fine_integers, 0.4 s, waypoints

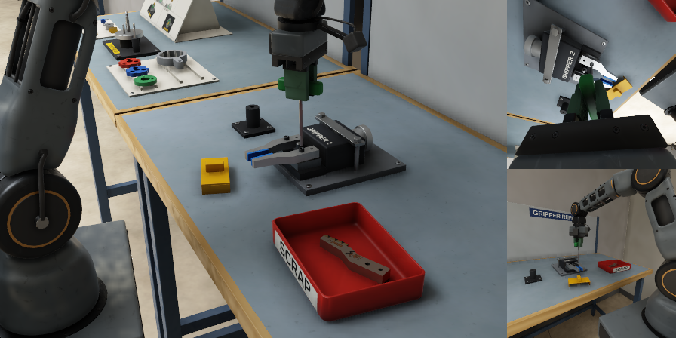R 486 163 165, 1 0 -100, -71 -71 -1, 15. Base. Camera 177 -724 509, 22 86 -46, 96 -26 -3
48577,16277,16549,-28970,12046,-194,1516,0,0,0

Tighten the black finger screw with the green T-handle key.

48615,16213,15894,-30676,6547,-170,0,-5,0,-5
